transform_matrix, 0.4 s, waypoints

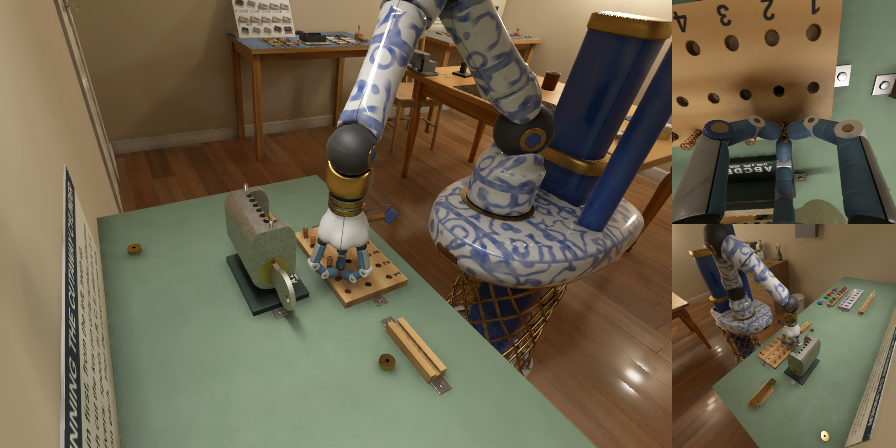R 470 5 28, -1 0 -100, 59 80 0, 8, tips 0 -12 133, 11 6 133, -10 6 132. Base. Camera 767 443 514, -44 -69 -58, -87 49 7
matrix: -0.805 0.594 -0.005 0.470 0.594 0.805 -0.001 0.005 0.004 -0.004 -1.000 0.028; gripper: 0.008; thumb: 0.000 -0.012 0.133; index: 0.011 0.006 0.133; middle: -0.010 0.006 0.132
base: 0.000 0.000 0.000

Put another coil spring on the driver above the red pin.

matrix: -0.805 0.594 -0.006 0.470 0.594 0.805 -0.001 0.005 0.004 -0.004 -1.000 0.033; gripper: 0.000; thumb: 0.000 -0.005 0.127; index: 0.001 0.001 0.125; middle: 0.000 0.001 0.124
